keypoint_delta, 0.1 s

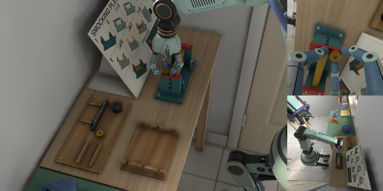R 35 936 986, -4 100 -4, -87 -2 50, 30, tips 0 -23 146, 20 11 146, -21 12 147. Base. Camera 1051, -3 73 68, 100 4 0

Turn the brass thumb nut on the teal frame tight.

R499501500504500523500500477t500501500i500500500m500500500 B500500500
